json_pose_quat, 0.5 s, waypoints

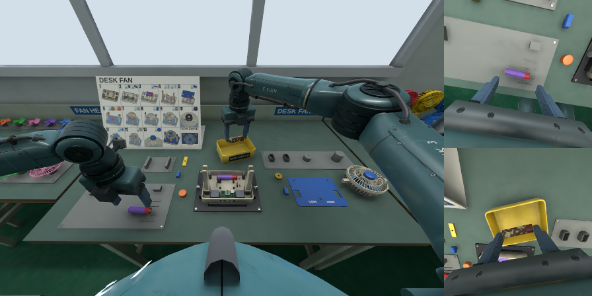R 575 -56 93, -1 0 -100, 29 -96 -1, 64. L 315 243 74, 0 1 -100, -6 -100 -1, 77. Base. Head 0 42. Camera 113 0 448, 74 0 -67, 0 -100 0
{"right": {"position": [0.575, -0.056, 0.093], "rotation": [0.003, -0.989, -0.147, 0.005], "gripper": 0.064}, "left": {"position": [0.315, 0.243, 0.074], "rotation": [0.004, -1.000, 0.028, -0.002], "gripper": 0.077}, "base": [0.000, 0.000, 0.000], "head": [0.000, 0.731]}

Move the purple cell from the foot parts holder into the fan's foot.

{"right": {"position": [0.576, -0.056, 0.081], "rotation": [0.002, -0.989, -0.146, 0.005], "gripper": 0.053}, "left": {"position": [0.316, 0.244, 0.063], "rotation": [0.004, -1.000, 0.028, 0.000]}, "head": [-0.001, 0.730]}
